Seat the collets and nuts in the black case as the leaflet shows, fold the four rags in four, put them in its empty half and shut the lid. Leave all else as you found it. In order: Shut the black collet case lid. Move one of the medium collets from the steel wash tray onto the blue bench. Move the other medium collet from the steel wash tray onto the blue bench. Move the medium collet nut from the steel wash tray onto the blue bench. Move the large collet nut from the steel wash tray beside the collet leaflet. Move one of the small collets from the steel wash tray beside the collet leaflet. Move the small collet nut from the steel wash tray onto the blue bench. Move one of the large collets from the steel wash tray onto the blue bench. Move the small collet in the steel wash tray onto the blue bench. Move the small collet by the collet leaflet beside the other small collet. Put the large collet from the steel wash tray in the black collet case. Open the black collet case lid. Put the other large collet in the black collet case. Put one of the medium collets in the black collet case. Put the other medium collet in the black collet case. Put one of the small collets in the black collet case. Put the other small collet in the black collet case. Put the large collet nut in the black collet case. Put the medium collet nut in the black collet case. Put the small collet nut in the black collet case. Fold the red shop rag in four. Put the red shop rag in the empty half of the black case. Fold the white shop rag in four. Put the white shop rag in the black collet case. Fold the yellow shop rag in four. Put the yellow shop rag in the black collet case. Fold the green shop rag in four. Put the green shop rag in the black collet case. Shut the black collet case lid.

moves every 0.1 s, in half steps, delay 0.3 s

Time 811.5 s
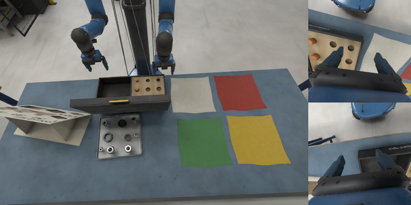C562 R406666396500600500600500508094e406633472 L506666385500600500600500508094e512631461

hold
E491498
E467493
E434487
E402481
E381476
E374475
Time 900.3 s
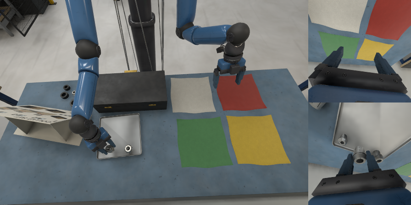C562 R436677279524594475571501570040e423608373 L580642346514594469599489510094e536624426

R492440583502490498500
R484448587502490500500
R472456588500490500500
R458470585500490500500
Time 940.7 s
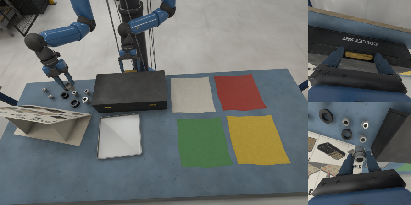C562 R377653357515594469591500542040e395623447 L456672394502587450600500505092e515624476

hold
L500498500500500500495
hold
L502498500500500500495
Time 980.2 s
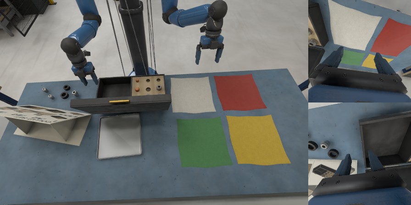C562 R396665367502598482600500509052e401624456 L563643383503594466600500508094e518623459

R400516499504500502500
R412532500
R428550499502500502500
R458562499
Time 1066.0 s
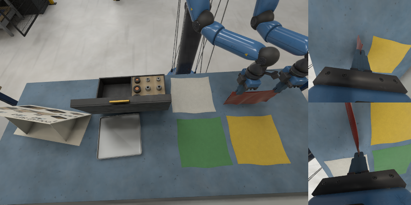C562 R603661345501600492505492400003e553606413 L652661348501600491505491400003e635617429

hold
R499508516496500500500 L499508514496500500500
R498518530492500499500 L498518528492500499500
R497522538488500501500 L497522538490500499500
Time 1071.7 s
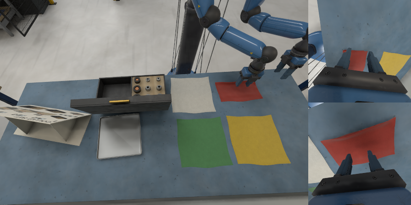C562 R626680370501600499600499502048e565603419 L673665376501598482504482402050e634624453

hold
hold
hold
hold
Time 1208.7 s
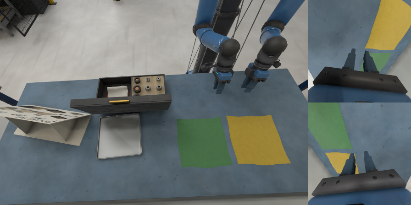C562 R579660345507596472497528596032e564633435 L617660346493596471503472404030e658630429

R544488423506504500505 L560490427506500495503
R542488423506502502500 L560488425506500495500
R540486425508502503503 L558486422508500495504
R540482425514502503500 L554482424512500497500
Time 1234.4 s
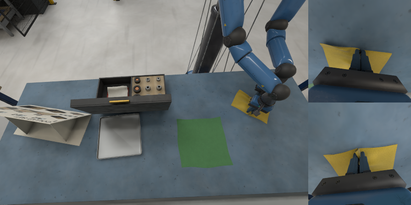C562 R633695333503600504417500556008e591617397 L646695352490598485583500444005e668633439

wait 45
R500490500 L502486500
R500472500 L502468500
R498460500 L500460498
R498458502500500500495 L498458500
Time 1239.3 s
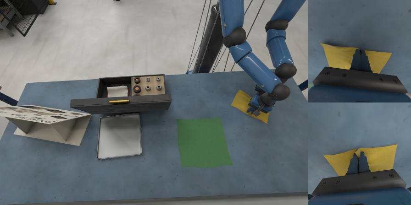C562 R633695333503600504417500556007e591617397 L646695352490598486583500444005e668633439

R500462502 L498460502
R500466502 L500466500
R500480500 L500482500
L500494500
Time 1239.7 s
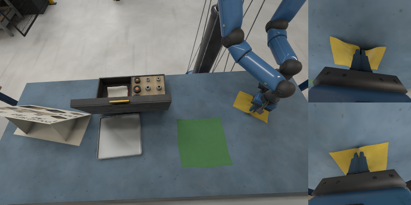C562 R633687333503600504417500556005e589618399 L646686352490598486583500444005e668633439

L500500500
hold
hold
hold
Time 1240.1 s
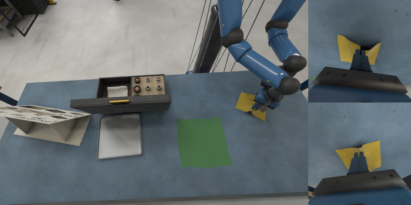C562 R633683333503600504417500556004e589618399 L646683352490598486583501444005e668633438

hold
R500482502500502500500 L502482500498502500500
R498460502498504500500 L502462500496504500500
R498444502496506500500 L500446500496504500500
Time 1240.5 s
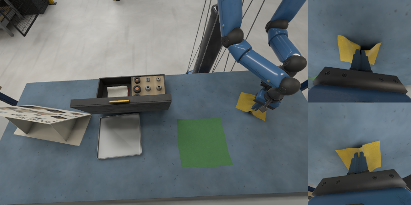C562 R633683333503600504417500556004e589618399 L646683352490598486583500444005e668633438

R496434504496506500500 L500436500496506498500
R490432503494510498500 L496432496494510498500
R484440501492514495500 L493438493492512495500
R480450502490518495500 L491448491491518493500
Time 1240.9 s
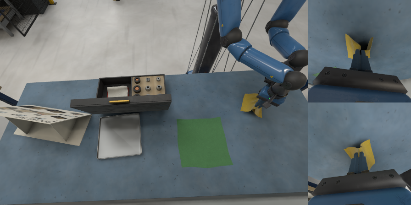C562 R633672334504600501419502559004e588620401 L646671352490598483581498441005e668633438

R476458502487522493500 L487458489487522493500
R472462502485524491500 L485462489485524493500
R470462502485526491500 L485464491485524491500
R470464502485526493500 L483464491485524491500
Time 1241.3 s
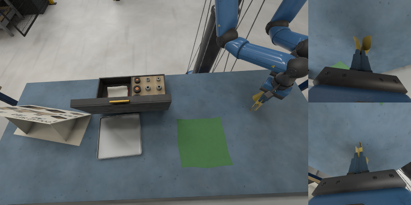C562 R628660334508599492428511569004e585623405 L644660350491597476572490431005e667632436

R468466501485524493500 L479464488485524491500
R460466503487524491500 L473466486487524491500
R448466502489526491500 L463466485487526493500
R438468501489526493500 L449466484489526493500
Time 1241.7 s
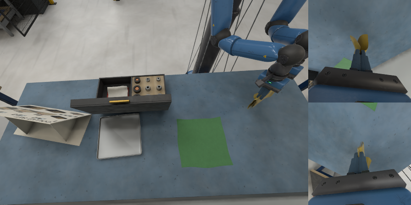C562 R620650335512597477446526580004e579627411 L639651347493594466555475420005e666632435

R430470502489526493500 L437468483489526491500
R424472502491526493500 L431470482489526491500
R424472502491526493500 L429470482489526493500
R426472502491524493500 L429470482491526493500
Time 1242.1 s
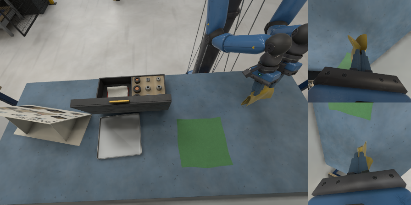C562 R606643335513593466465536586004e573630418 L627643343491591459536464414005e662631431

R428474502491524493500 L431470484491526493500
R434476503491524493500 L437472485491524493500
R442478503492522495500 L443476487491522493500
R452482502494516498500 L453482490492518495500
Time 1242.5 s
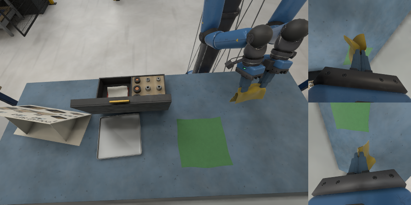C562 R591638336511590458482543588004e568631423 L613638340488588455519457412005e655628425

R464486501494512498500 L465486491494512498500
R482492501496508498500 L482492495496508498500
R496498500 L496496500
L502498500500500500500
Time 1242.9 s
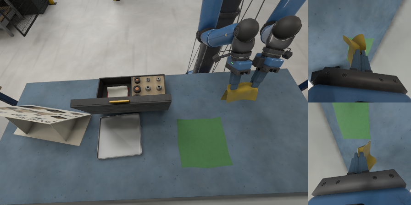C562 R580634336508587452496548587004e565632426 L602633337485586451504451413005e650626421

hold
hold
hold
B499497500
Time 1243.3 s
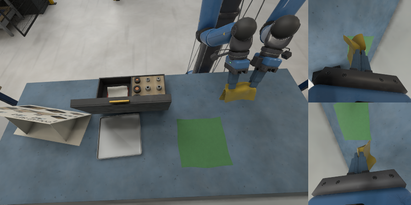C562 R580634336508587452496549587004e565632426 L602633337485586451504451413005e649626421

B497490500
L498500502 B494482500
B491475500
B488468500
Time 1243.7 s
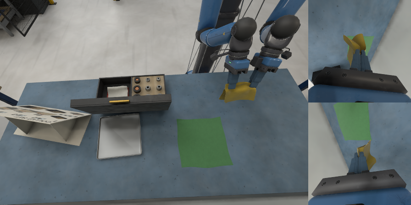C562 R578634336507587452496548587004e563632426 L601633337485586451504451413005e648626421

B487463500
B486460501
B485458501
B485457500
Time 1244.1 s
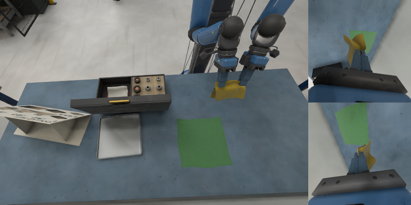C562 R561634341508587452496549587004e550632430 L584633342485586451504451413005e634626425

B485457500
B486459500
B487463500
B489468500
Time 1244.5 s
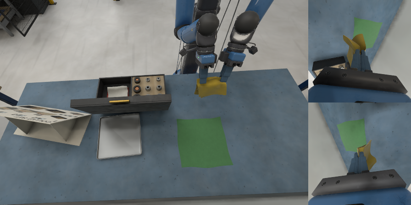C562 R544634345508587452496548587004e530632435 L567633346485586451504451413005e614626430

B491474501
B493481501
B496489500
hold
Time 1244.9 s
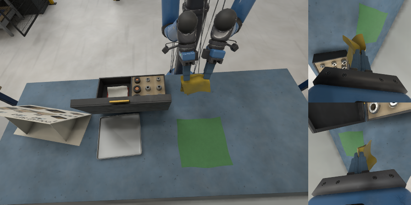C562 R529634349508587452496549587004e515632439 L551633350486586451504451413005e599626434

B500496500
B500491500
B499484500
R490500501 B499478500
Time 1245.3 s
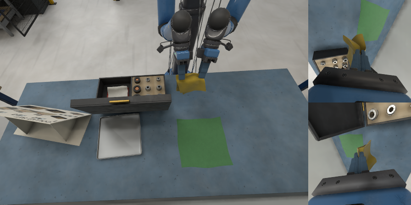C562 R526634350508587452496549587004e511632440 L549633351485586451504451413005e596626435

B499472500
B499467499
B498462499
B498458500
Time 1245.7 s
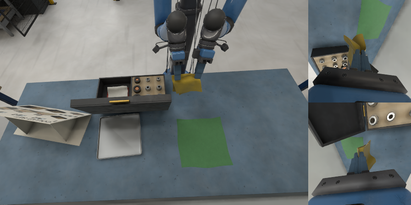C562 R517633349508587452496549587004e502632439 L539633351485586451504451413005e586626434

B498455500
B498452500
B498448500
B498447500
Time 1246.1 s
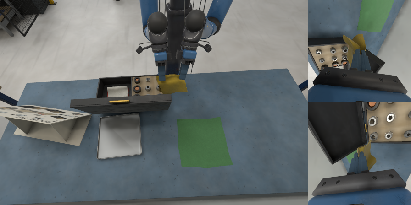C562 R498633349508587452496548587004e484632439 L521633350485586451504451413005e568626433

B498446500
B498445500
B498445499
B498446499
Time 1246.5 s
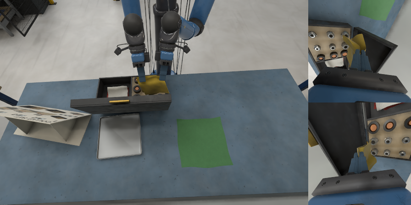C562 R474634348508587452496548587004e460632438 L497633349485586451504451413005e544626432

B498448500
B498450500
B498453500
B498456500
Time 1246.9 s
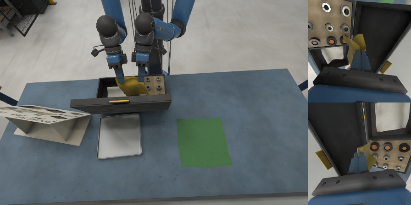C562 R447634346508587452496548587004e436632437 L469633348485586451504451413005e520626431

B498460500
B498464500
B499470500
B499475499
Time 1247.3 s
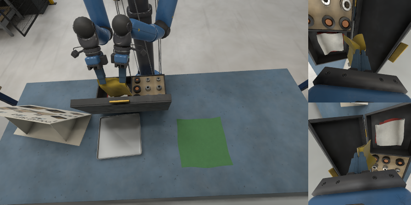C562 R428634346508587452496548587004e416632436 L450633347485586451504451413005e500626430

B499481499
B500487500
B500493500
hold
